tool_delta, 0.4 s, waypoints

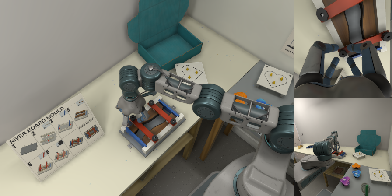R -67 980 559, 0 100 -1, -42 -1 -91, 43, tips 0 -31 157, 31 0 157, 0 31 157, -31 0 157. Base. Camera 1049, -1 83 56, 100 1 0

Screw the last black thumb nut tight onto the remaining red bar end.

R499500501501500403490t500508500i493500500m500492500r507500500
